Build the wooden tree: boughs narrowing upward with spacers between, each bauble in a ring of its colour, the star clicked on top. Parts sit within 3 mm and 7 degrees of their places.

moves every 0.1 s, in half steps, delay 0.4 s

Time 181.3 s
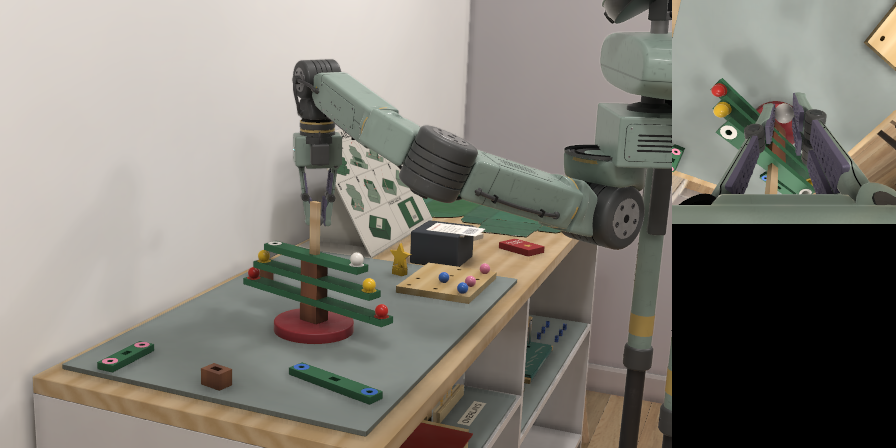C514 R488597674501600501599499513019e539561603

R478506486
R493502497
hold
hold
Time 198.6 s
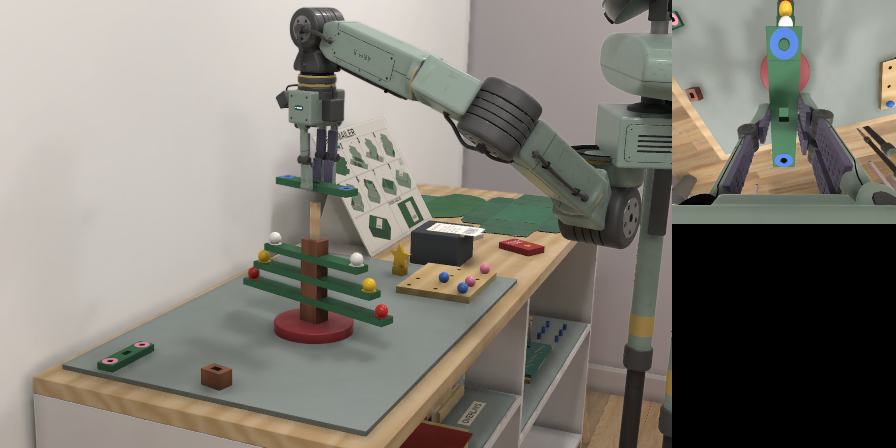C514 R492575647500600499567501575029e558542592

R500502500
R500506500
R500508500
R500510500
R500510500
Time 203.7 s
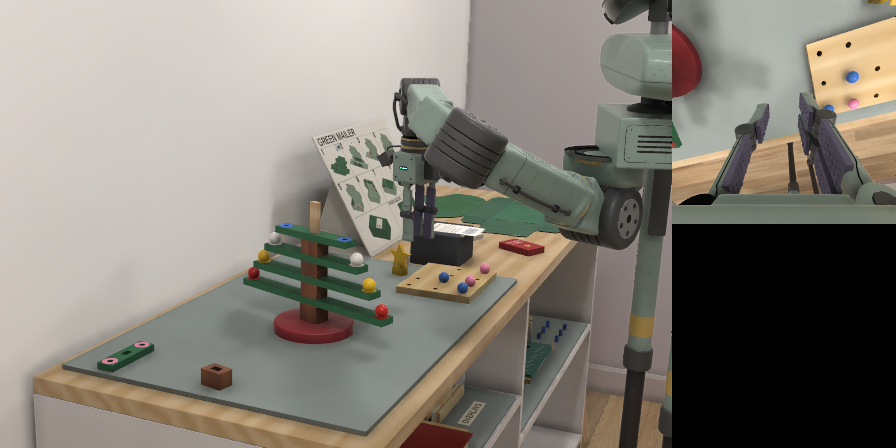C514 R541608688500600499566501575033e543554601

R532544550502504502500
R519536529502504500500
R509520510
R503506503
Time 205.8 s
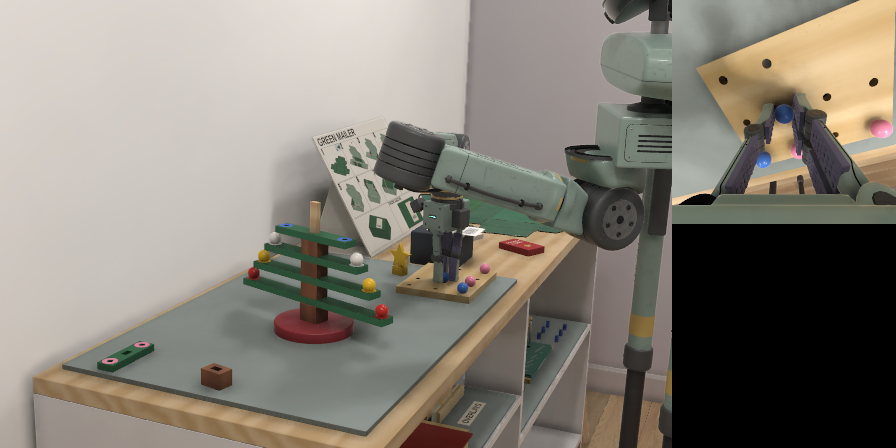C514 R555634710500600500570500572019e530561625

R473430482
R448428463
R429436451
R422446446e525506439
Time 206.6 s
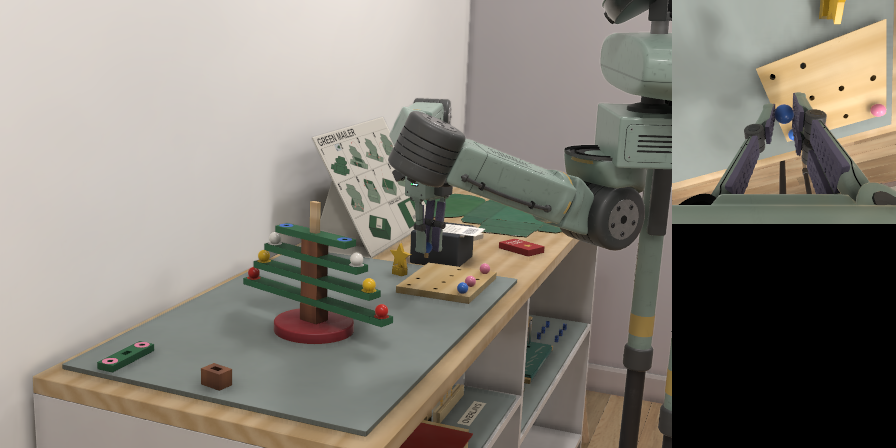C514 R541614700500600501570500571019e537558610

R415456442
R417458443
R417458443
R417458443
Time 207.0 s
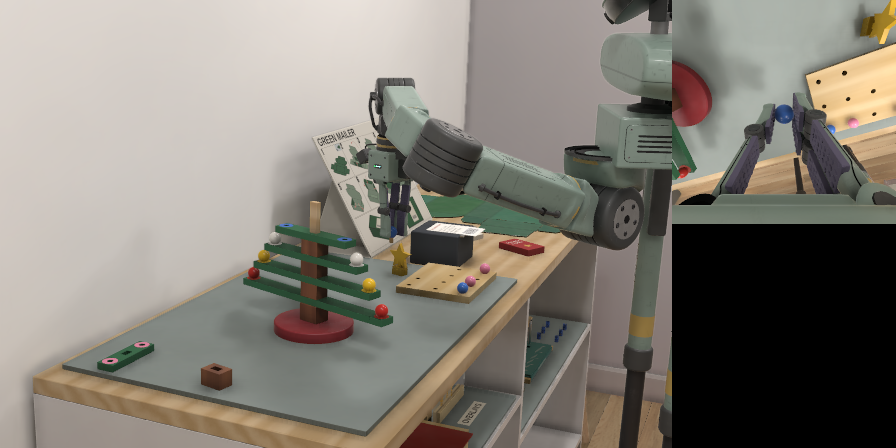C514 R522604688501600501570499572019e542559601

R415458442
R413460442
R415464444
R418468445498498502500
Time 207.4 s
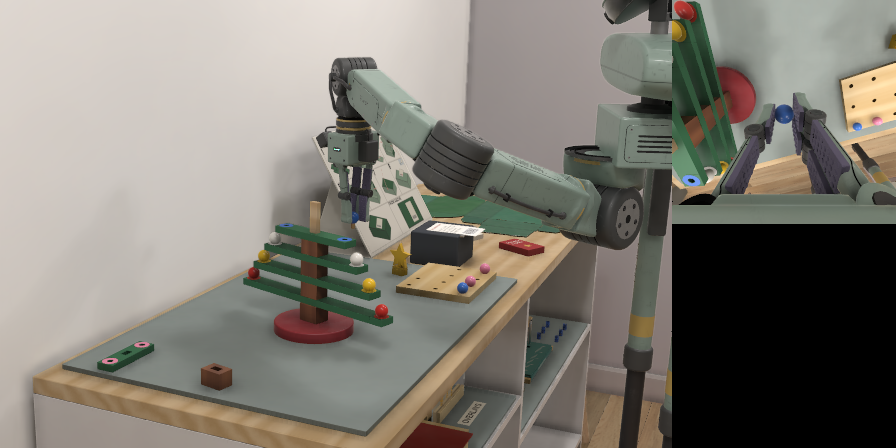C514 R504594675501600501569499572019e544558598

R434482456
R456498469
R476504485
hold
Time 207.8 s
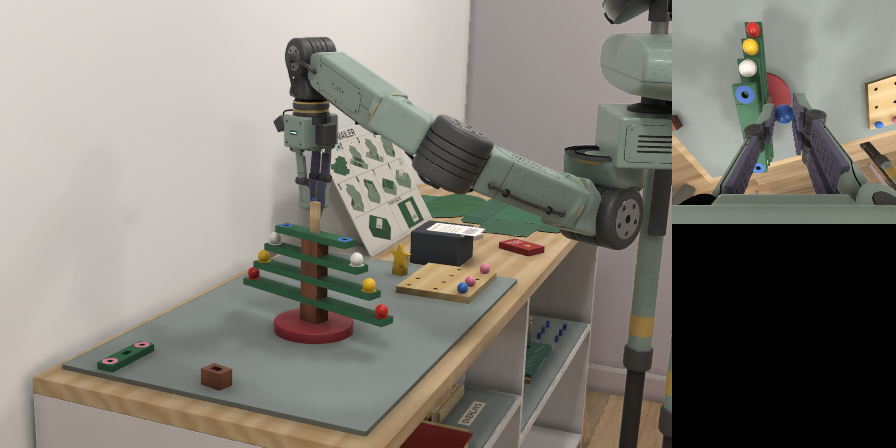C514 R485586662501600501569498573019e543556600

hold
hold
R498502500
R498506500
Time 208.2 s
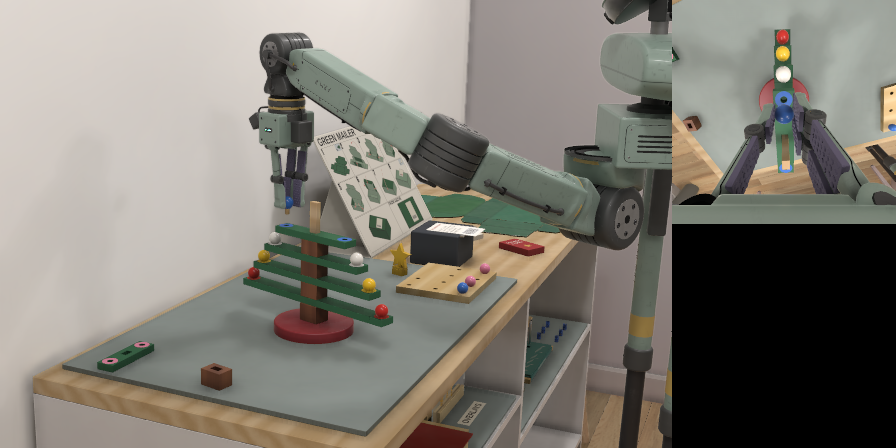C514 R479586658500600501569500573019e542556601

R500510502
R500510502
R500510500
R500512500
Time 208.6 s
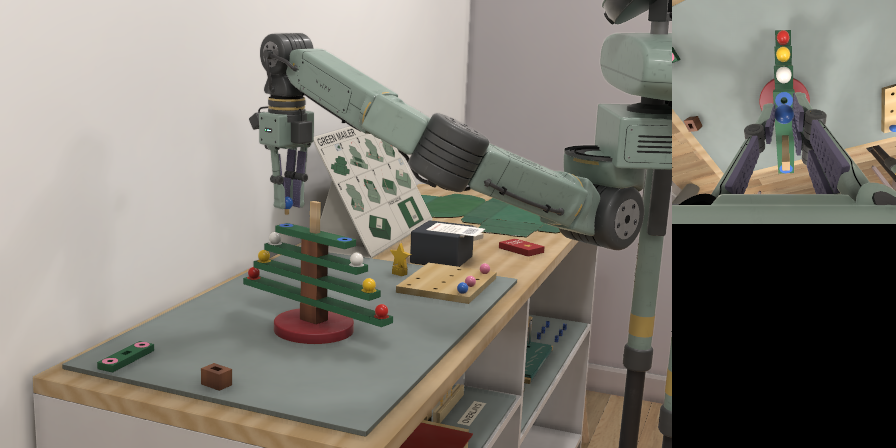C514 R479586658500600500569500573019e542556601

R500512500
R500510500
R500510500
R500512500
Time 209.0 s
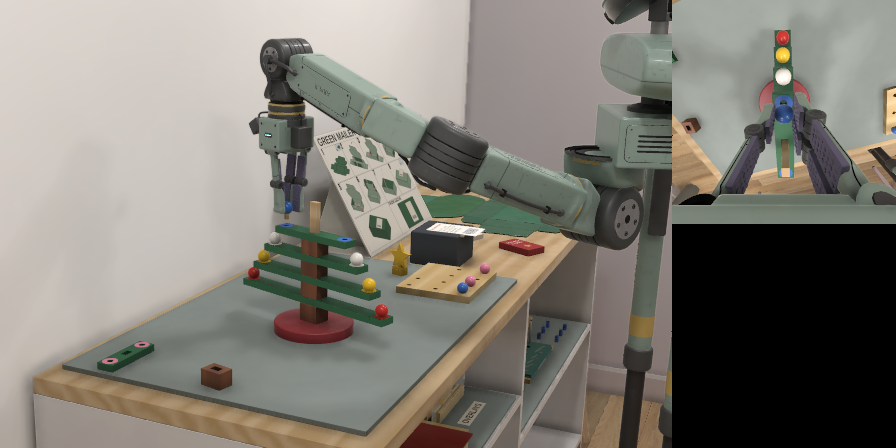C514 R479589659500600500569500573019e542558601

R500512500
R500512500
R500512500
R500510500
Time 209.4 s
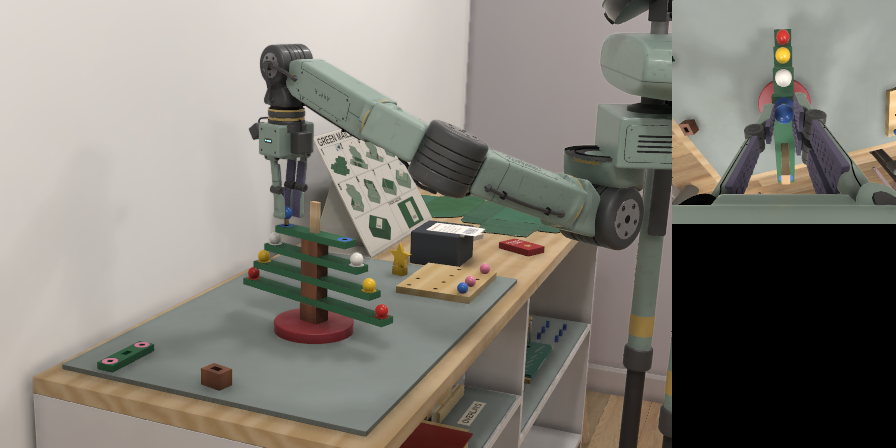C514 R479591659500600500569500573019e542559600

hold
hold
hold
R500500498498500500510
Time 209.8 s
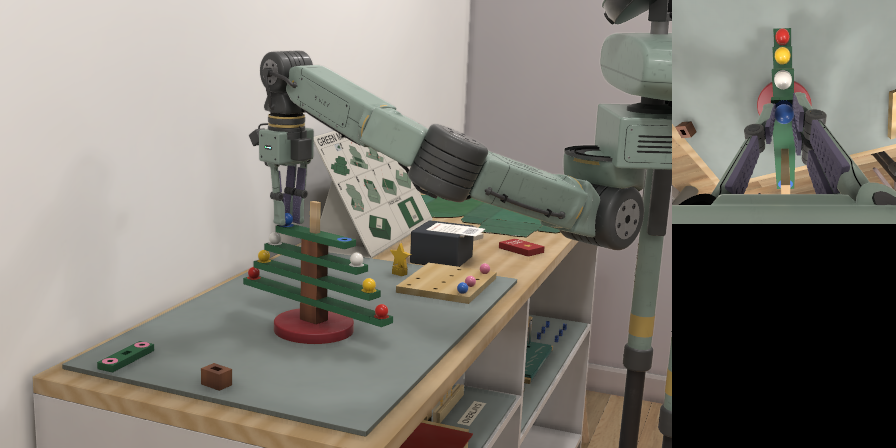C514 R479594659500600501569500573019e542560599

hold
R500500500500500500500
hold
hold
hold
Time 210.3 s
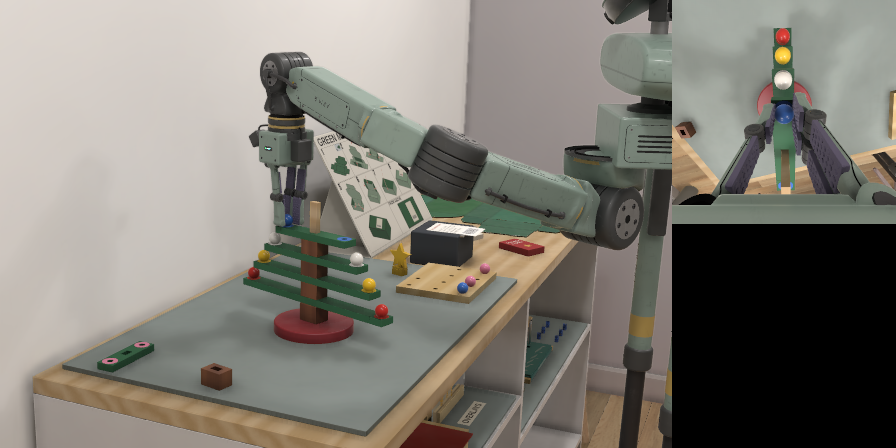C514 R479594658500600500569500573022e542560599

R500476500
R500452500
R500430502
R500418502
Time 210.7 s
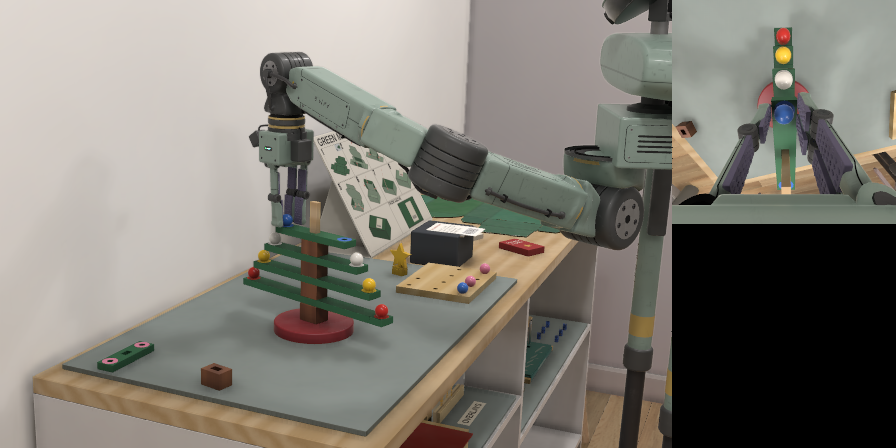C514 R479594658500600500569500573029e542560599

R500430500
R500450500
R500476500
hold
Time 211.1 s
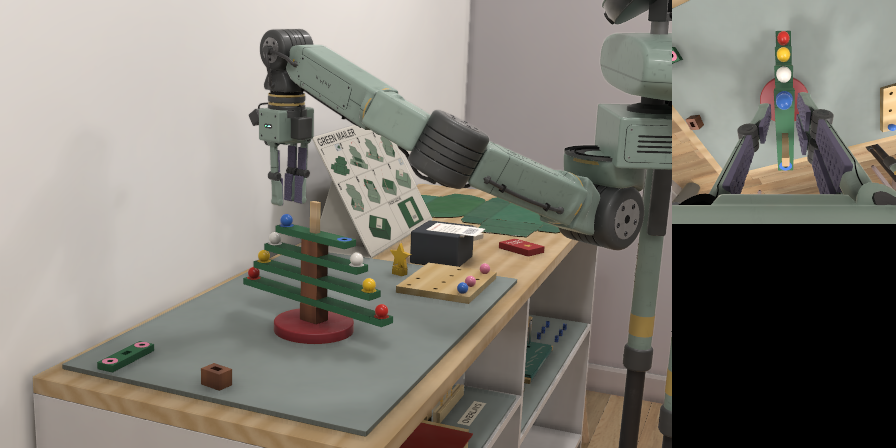C514 R479580659500600500569500573029e542553604

hold
hold
hold
R500500500 B500501500
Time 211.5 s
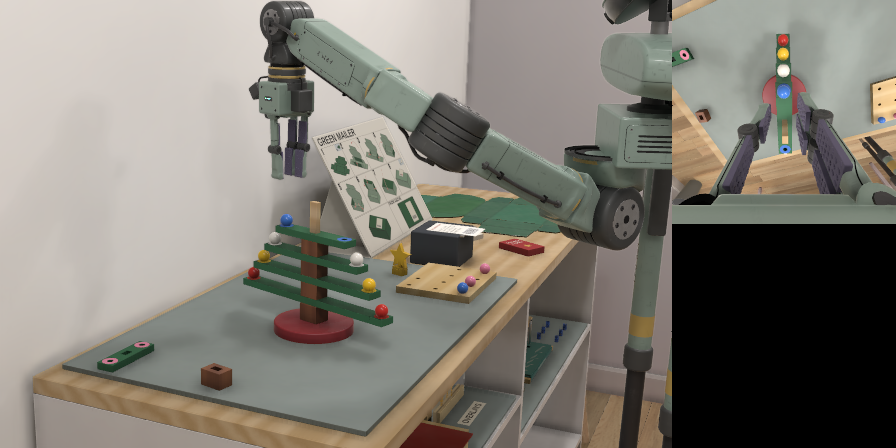C514 R479573658500600500569500573029e543549606

B500504499
B500507497
B501511495
B501515493
B501519492
B501522491
B501525489
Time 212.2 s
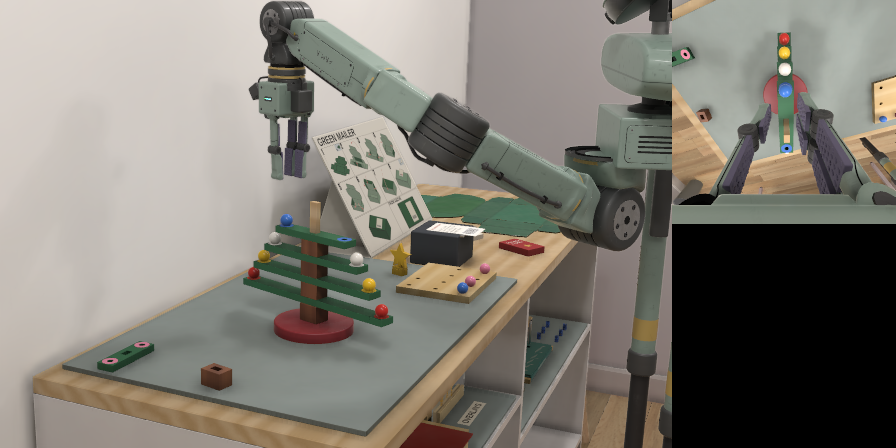C514 R479573657500600500569500572029e542549604

B502528487
B502531486
B502534485
B502536485
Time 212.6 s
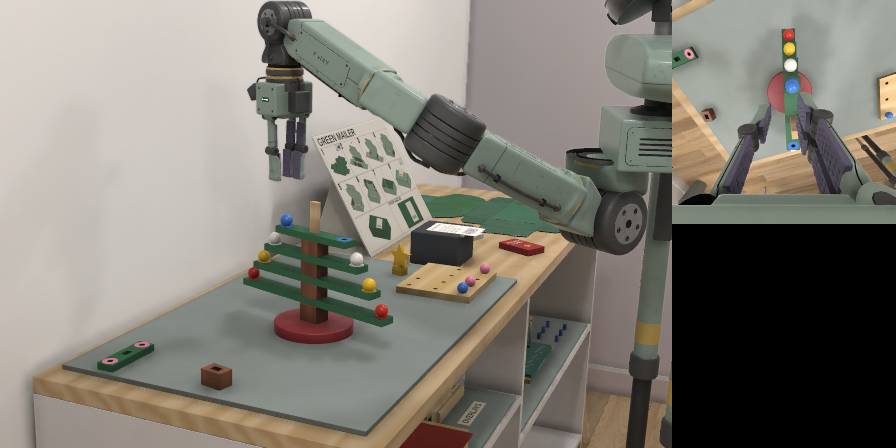C514 R478573653500600500571500570029e540549599

B502538484
B502539483
B503541482
B503543481
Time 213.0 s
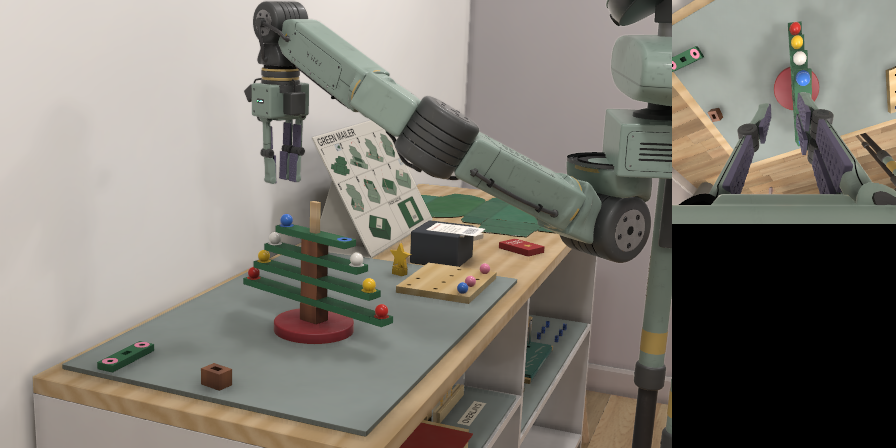C514 R477573647500600500574500567029e536549590

B503544481
B503543481
B503543481
B502544481
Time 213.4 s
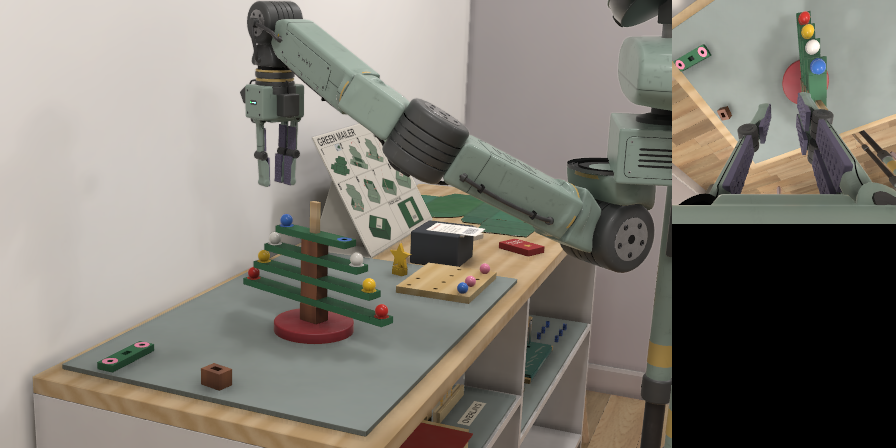C514 R474573640500600500578500563029e530549580

B502543481
B503543481
B503542481
B503540483
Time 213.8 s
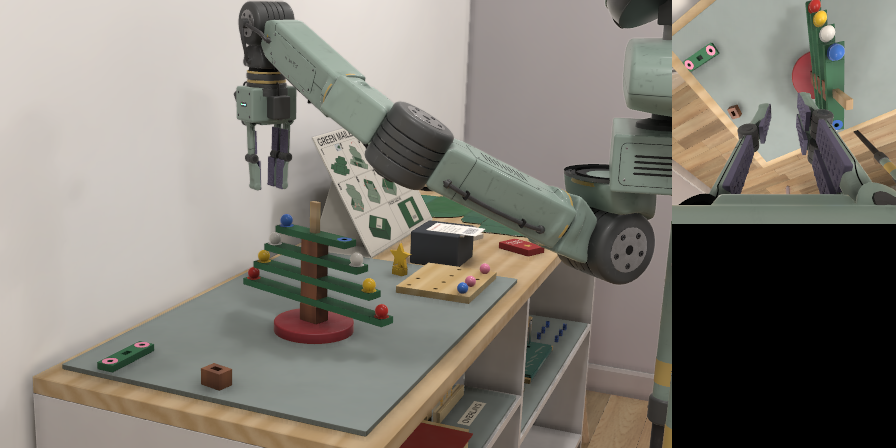C514 R472573632500600500581500558029e524549569

B502539483
B502536484
B502534485
B502531487
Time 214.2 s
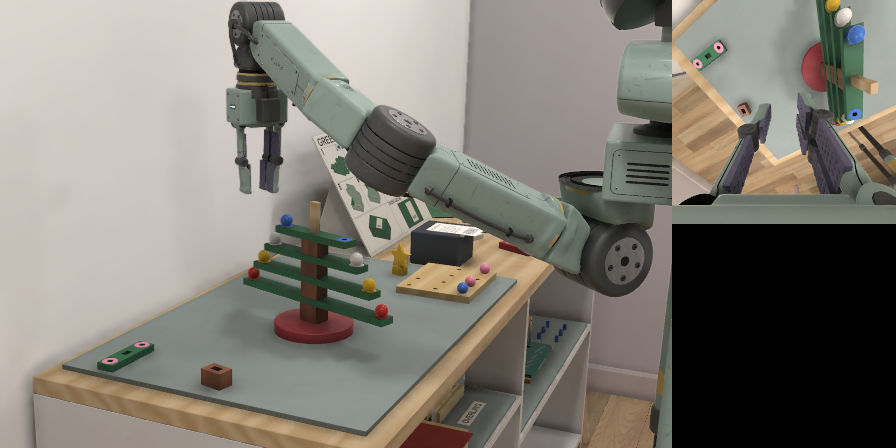C514 R468573625500600500585500553029e517549559

B502529488
B501525489
B501522490
B501519491
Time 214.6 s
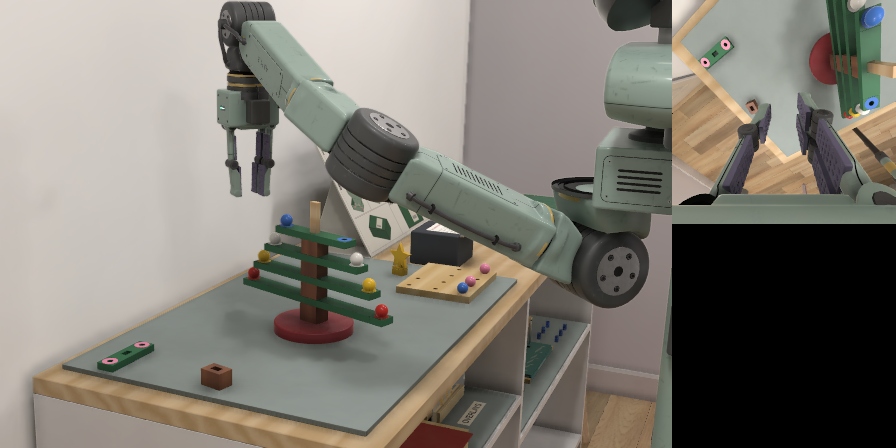C514 R466573619500600500587500549029e511549551

B501516493
B501512495
B500508497
B500504498
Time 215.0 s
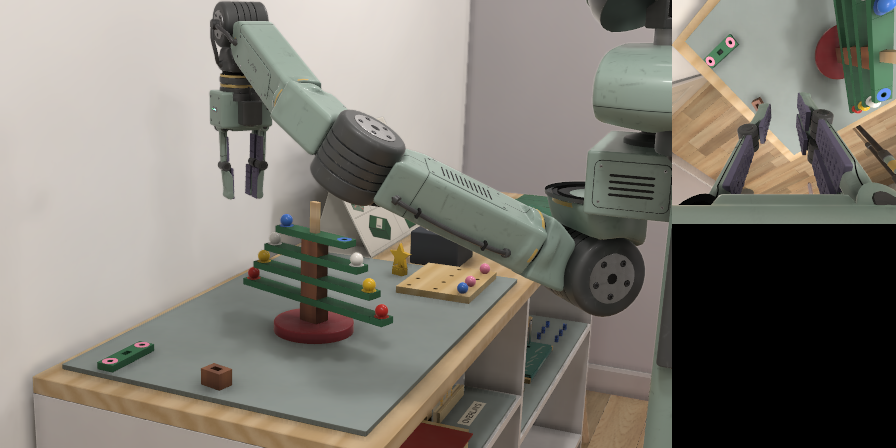C514 R464573616500600500588500547029e507549546

hold
hold
R521506512500504500504
R545512525500510500500
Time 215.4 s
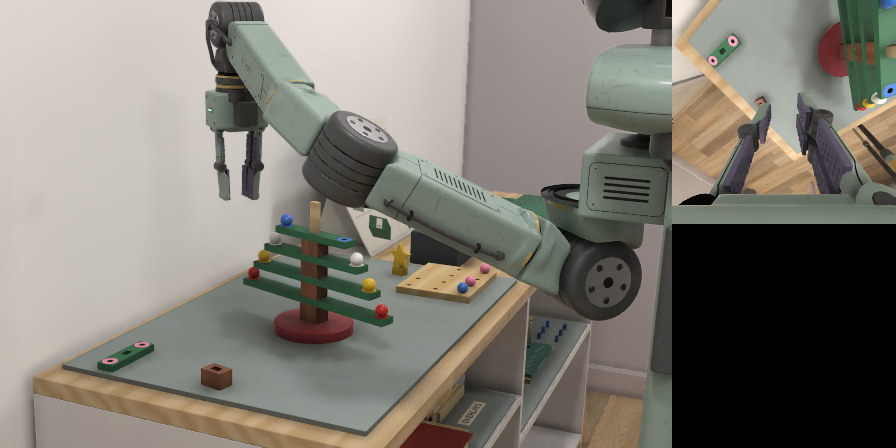C514 R463573614500600500589500546029e505549544

R564518539498510500500
R581524549498510498500
R586526552500508498500
R586526554502508498500
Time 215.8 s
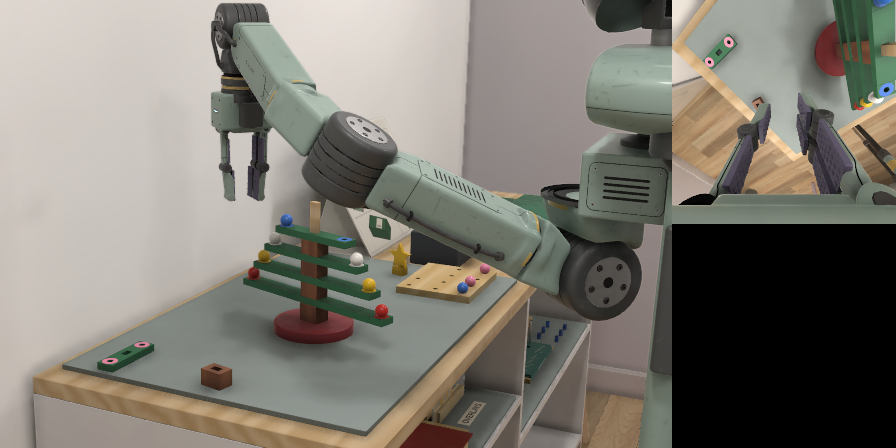C514 R467574617500600500591500542033e505550543

R584526555500508498500
R585528556500508498500
R586530560500508500500
R581530559502508500500
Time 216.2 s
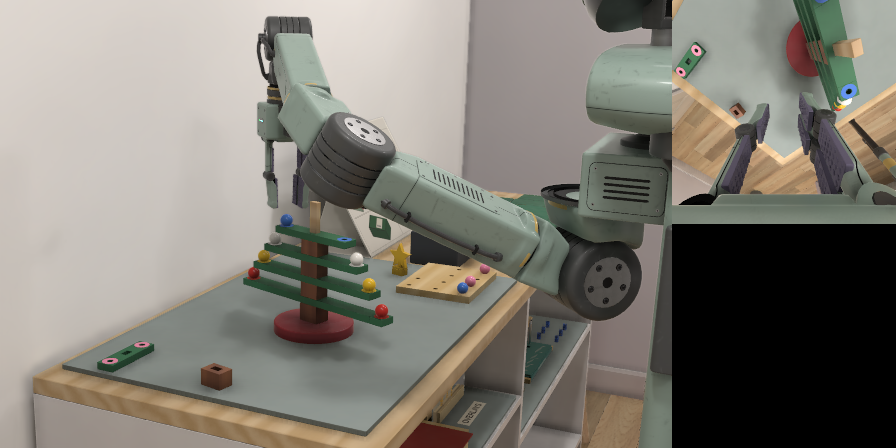C514 R486580628500600499593501536033e504550546

R579532558502508498500
R577534560500508498500
R574536563500508500500
R574538563502508500500
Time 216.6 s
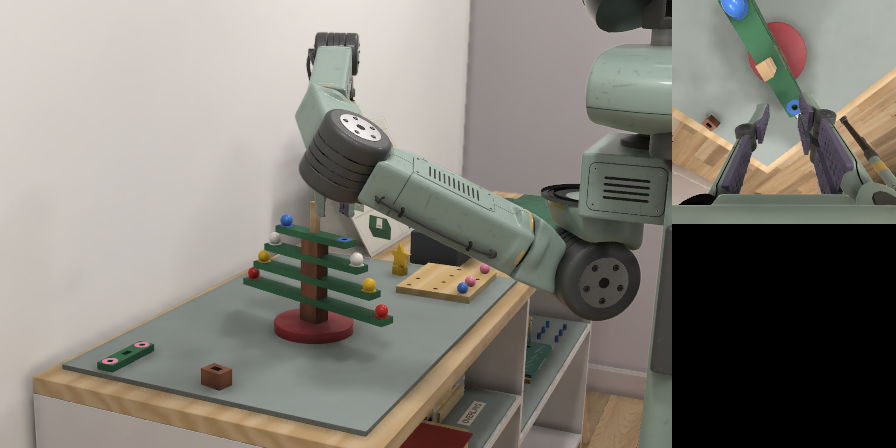C514 R504586641499600499595501530033e503550555

R574540563502508500500
R572542565502508500500
R572544565502508500500
R568542564502508500500
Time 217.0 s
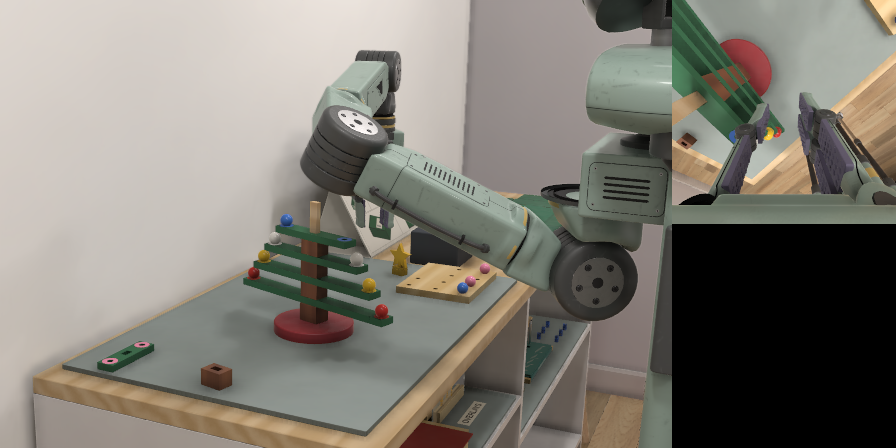C514 R521594655500600499597501525033e503550569

R569544566502510500500
R568546564500508500500
R566546565502508500500
R566548565502510500500e528532578
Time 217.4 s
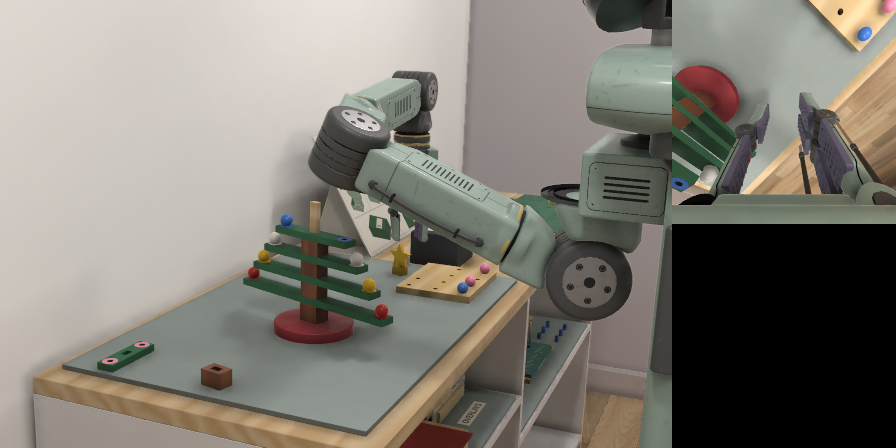C514 R537604669500600499598501518033e506553585

R562550564502510500500
R559552560502510500500
R543546544502510500500
R524538525502510500500
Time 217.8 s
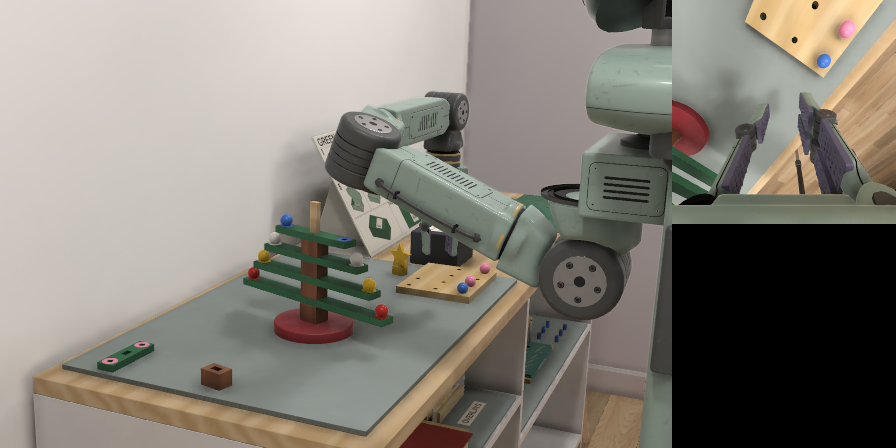C514 R552614683500600499599501511033e512558603

R511520512
R503506503502502500500
hold
hold
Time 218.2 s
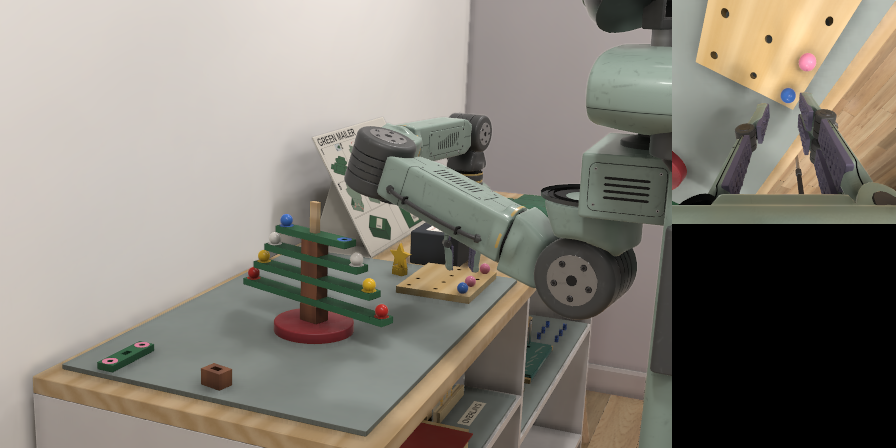C514 R562625693500600499600500504033e518564615

R498518500
R498534498
R498538498
R500534498500500500478
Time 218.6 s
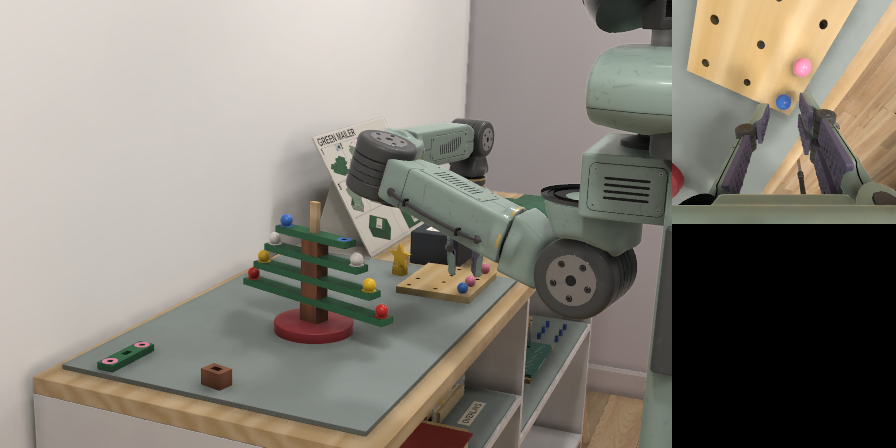C514 R563625693500600500600500503033e518564615

R500522500
R500510500
R500504500
hold
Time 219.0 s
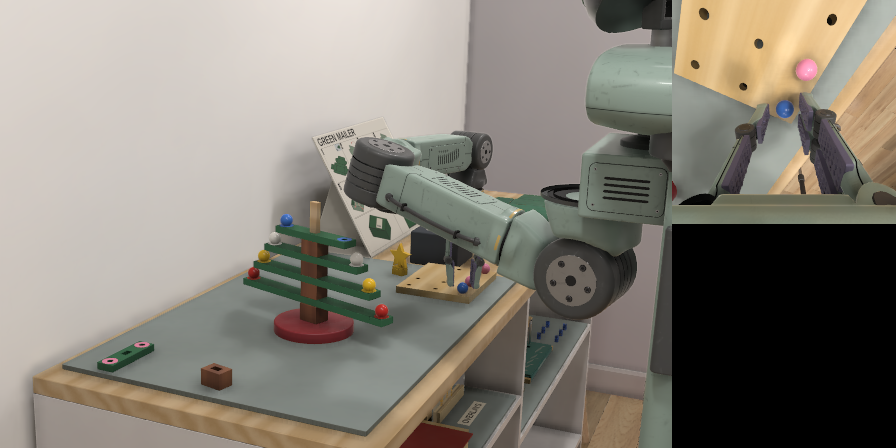C514 R562633693500600500600500503033e517568615

hold
hold
hold
R500478500
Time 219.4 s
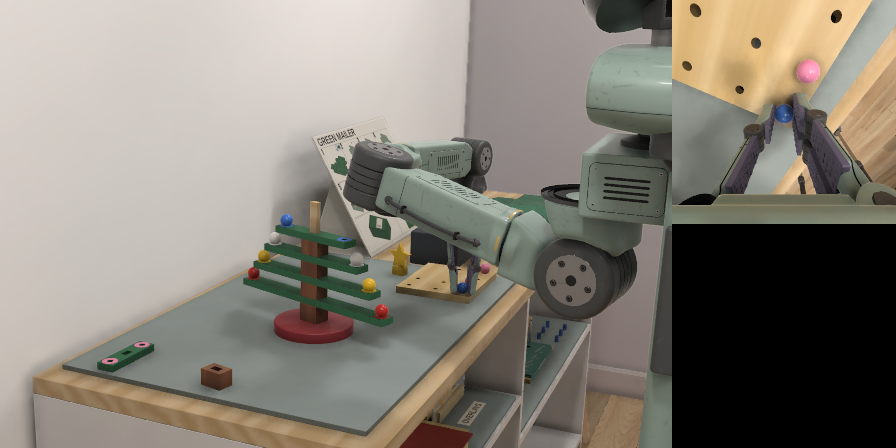C514 R563634693500600500600500503020e517568616

R497452497500502500500
R481430482500506500500
R463426465500508500500
R450432452500508500500
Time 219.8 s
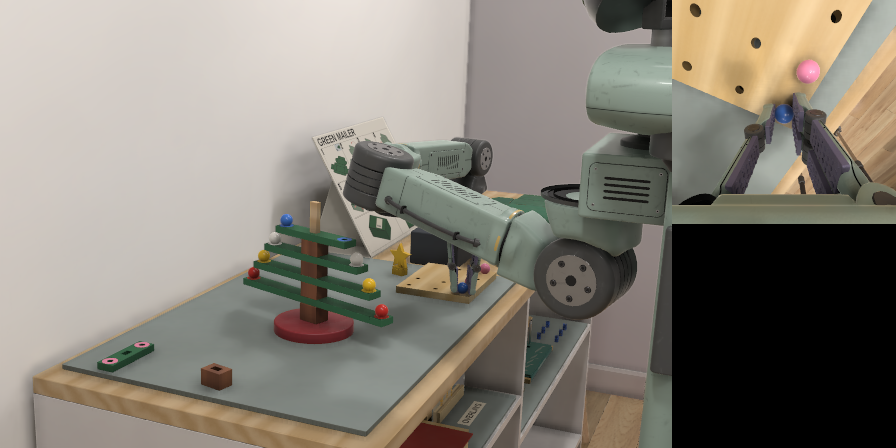C514 R563633693500600500600500503019e517568615

R441444442500508500500
R439452438500506500500
R436452437498506498500
R436452437498506498500
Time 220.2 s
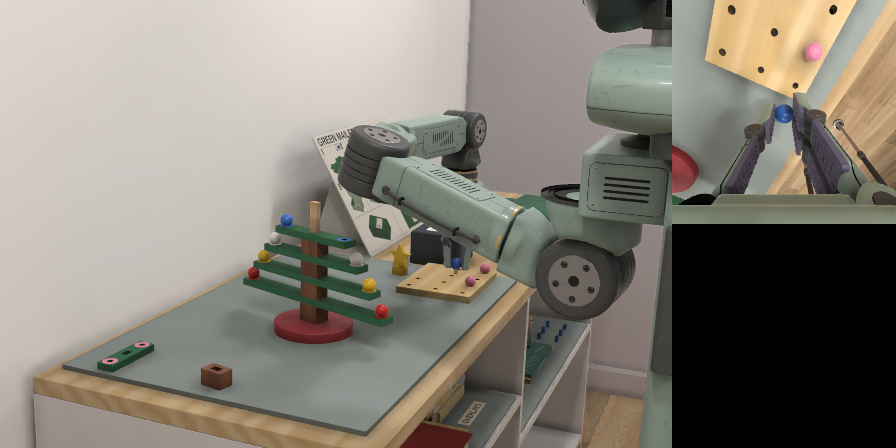C514 R555617686500600501600500498019e513560606

R436454437498506500500
R436456437500508500500
R436456437500508500500
R434456435498506500500
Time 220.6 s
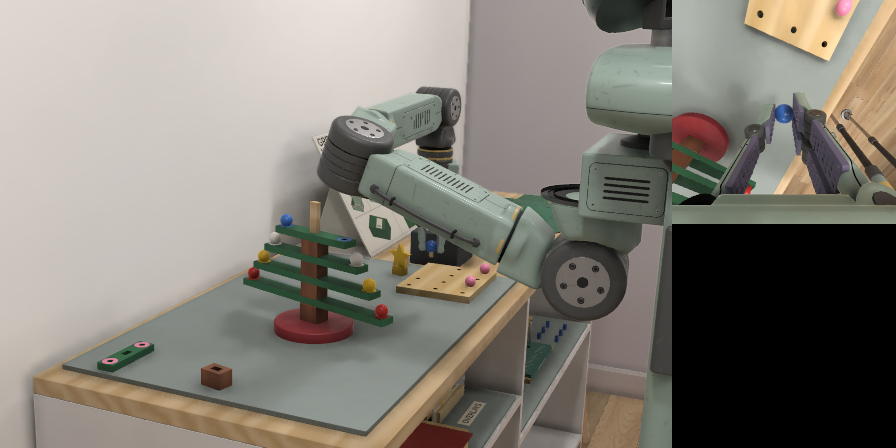C514 R542606673501600501600500493019e506556589

R434456435498506500500
R436458437498506500500
R434460435498508500500e494504438
R434464435498508500500
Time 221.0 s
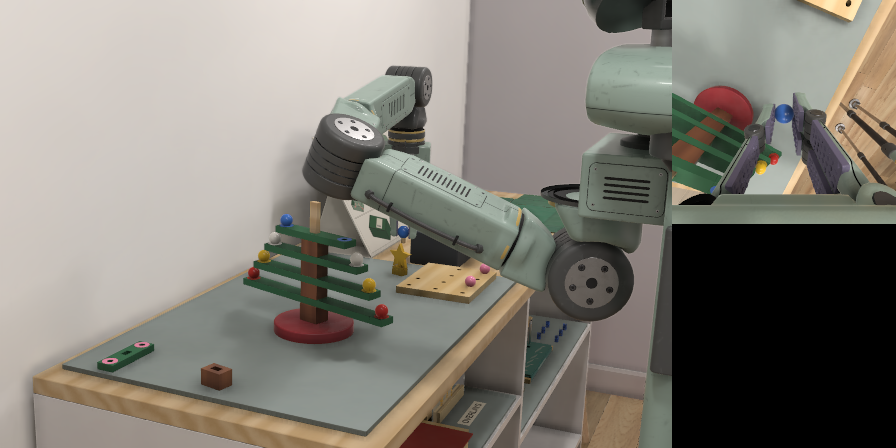C514 R527596658500600501599500487019e503554572

R436470437498508500500
R450484450498508500500
R465500465498506500500
R482506484
